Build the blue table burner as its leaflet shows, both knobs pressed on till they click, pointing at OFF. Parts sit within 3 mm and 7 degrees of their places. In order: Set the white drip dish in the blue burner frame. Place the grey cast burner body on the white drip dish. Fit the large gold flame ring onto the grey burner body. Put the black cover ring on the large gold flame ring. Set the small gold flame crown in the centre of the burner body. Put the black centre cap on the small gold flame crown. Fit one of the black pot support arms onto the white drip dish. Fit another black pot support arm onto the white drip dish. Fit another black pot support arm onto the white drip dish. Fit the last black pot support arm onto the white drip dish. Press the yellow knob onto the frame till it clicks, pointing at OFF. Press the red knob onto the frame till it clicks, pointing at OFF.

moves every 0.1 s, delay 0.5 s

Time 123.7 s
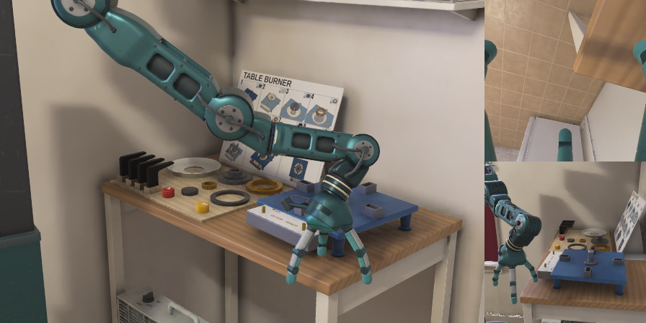C517 R543652561500600500587500550148t500416653i573542653m427542653e495576570

hold
R502499500501499500500
R504496500502497499500
R509492502503492498500
R513489504504487497500
R516486509506481496500
R516484514506474496500
R513483522505469497500
R509482528504467498500
R503482533503467498500
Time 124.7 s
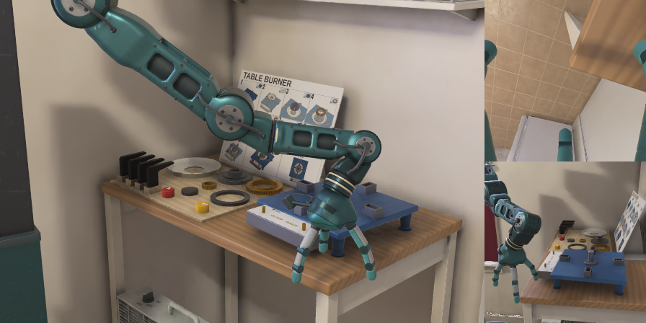C517 R547649561502600504581496559148t500416653i573542653m427542653e495575570

R497482536503466499500
R494480539503466499500
R492478541502466499500
R491477542502466498500
R491477542502466498500
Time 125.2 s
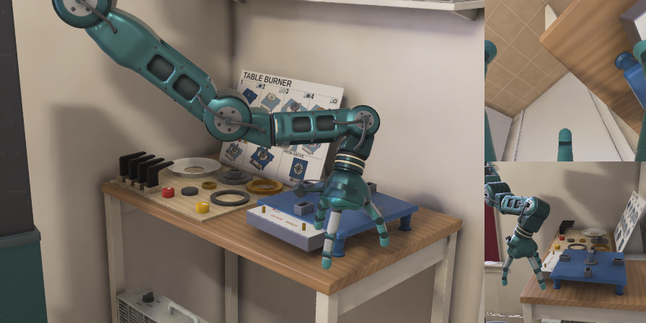C517 R552640574502599515539486591148t500416653i573542653m427542653e492578576

R490477542502466498500
R490477542501466498500
R489477542501466498500
R489476542501466497500
R488476542501466497500
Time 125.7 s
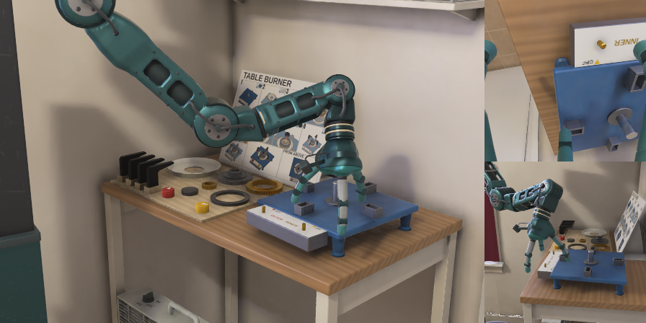C517 R548629595494598517478482596148t500416653i573542653m427542653e485584586

R488476542500466496500
R488476543500466496500
R488476543500466496500
R488476543499467496500
R487476543499467495500
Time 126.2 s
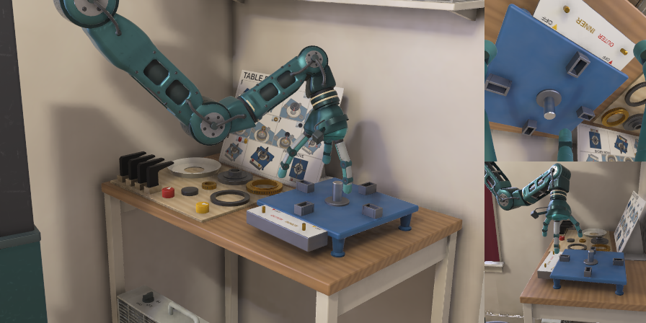C517 R542616617489599513425484565148t500416653i573542653m427542653e481585596

R487477541499468495500
R488478538499470495500
R489481533499475495500
R491484527499480496500
R494489519500485497500
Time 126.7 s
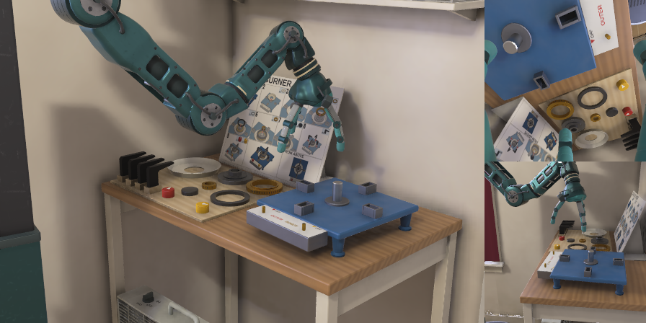C517 R537605637491599505402491515148t500416653i573542653m427542653e479582604

R496493512500490498500
R498497505
R499499502500499500500
R500500500
hold
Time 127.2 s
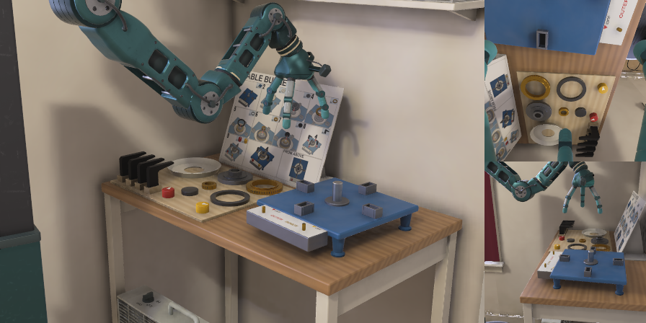C517 R531595655499600500406499467148t500416653i573542653m427542653e477578615

hold
Rt500498499i502501499m498501499
Rt500491495i508505495m492505495
Rt500483489i515509490m485509490
Rt500479485i519511487m481511487
Rt500484488i515509489m485509489
Rt500492493
hold
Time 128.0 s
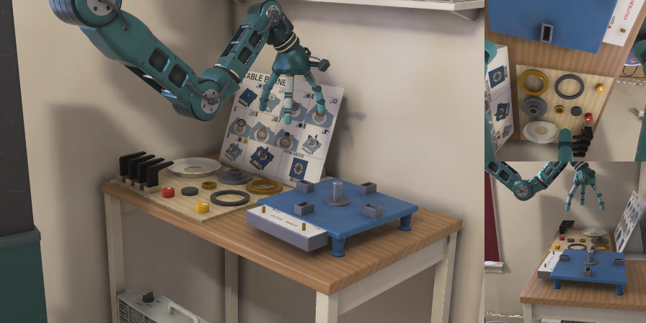C517 R530594657500600500407500463148t500415652i573542652m427542652e476577615

hold
hold
B500500505
B500500519
B500500538
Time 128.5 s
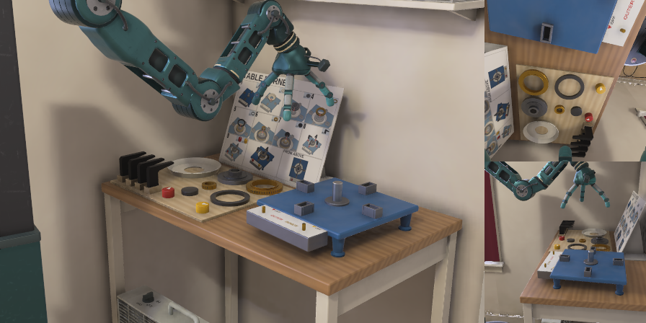C517 R530594657500600500407500464148t500392636i594554639m406554639e476577615

R499500502 B500500554
R498500502 B500500563
R498500502 B500500565
R499500500500499500500 B500500561
B500500549
B500500533
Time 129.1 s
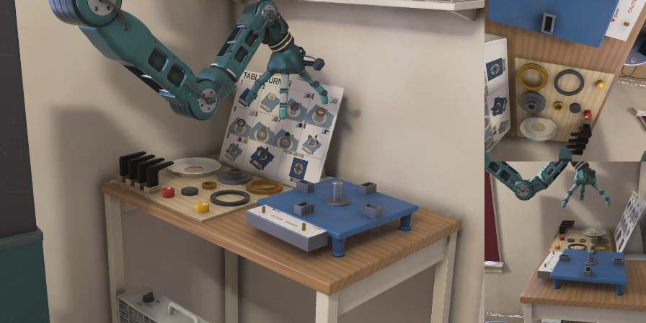C517 R524594664500600500410500457148t500391635i595555638m405555638e471577621

B501500516
R502500499 B505500514
B513500527
B521501545
R500502504 B526501556
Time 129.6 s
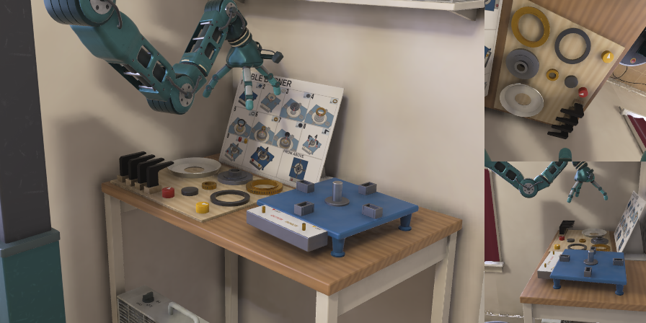C517 R499594686500600500421500438148t500391635i595555638m405555638e458577631

B526501555
B521501545
B513500527
R499497495
R501496494501501500500
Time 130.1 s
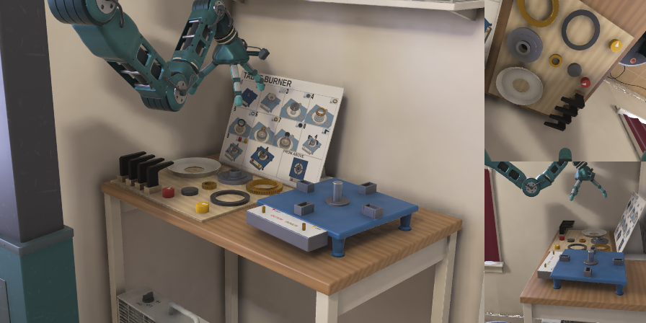C517 R490593698500600500428500430148t500391635i595555638m405555638e455577642

hold
hold
hold
hold
hold
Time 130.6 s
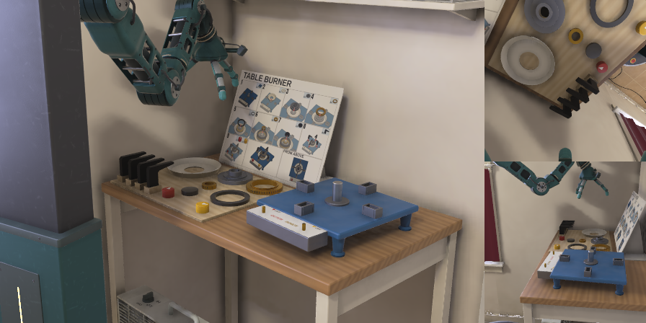C517 R479594713500600500436500423148t500391635i595555638m405555638e451577650

hold
hold
R500500499
hold
R500504501e500503500
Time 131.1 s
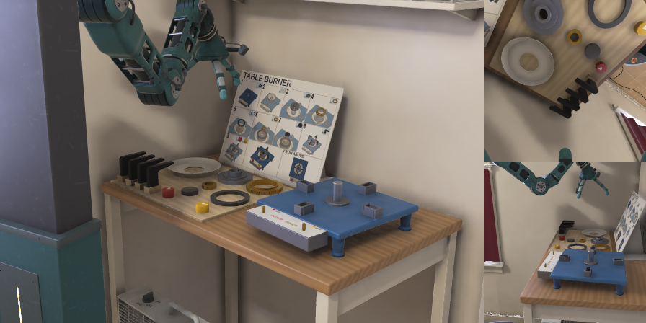C517 R480594713500600500435500424148t500391635i595555638m405555638e451577650

R500509501e500509500
R500515500e500516500
R500521499e500521500
R500526500e500524499
R500528500e499525498
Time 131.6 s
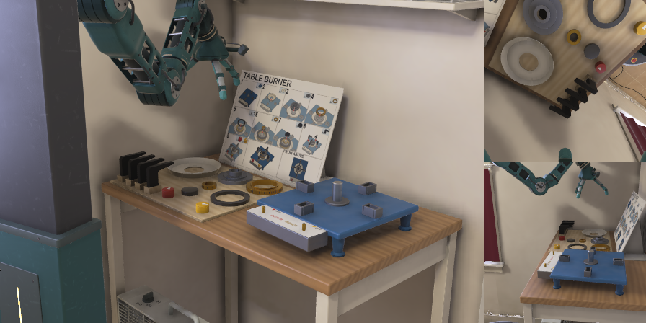C517 R479594712500600500435500424148t500391635i595555638m405555638e451578650

R500524501e500523499
R500521500e500522500
R500520500e500521501
R500521500e500522500
R500523500e500522500
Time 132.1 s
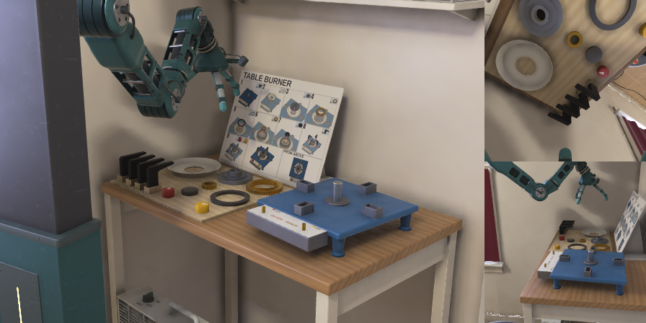C517 R479604712500600500435500424148t500391635i595555638m405555638e451589650

R500523500e500522499
R500520500e500520500
R500519500e500520500
R500520500e500520500
R500520500e500520500
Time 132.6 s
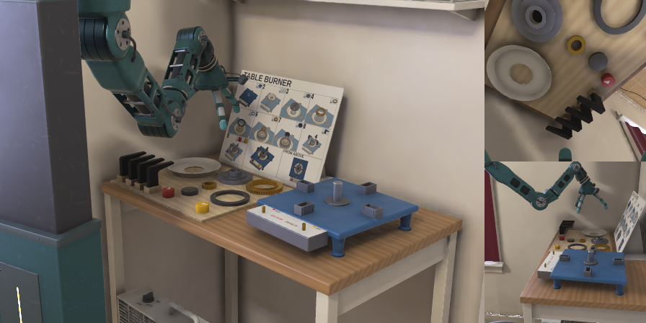C517 R479616712500600500435500424148t500391635i595555638m405555638e451600650

R500519500e500520501
R500517500e501520502
R500513500e501517503
R500506500
hold
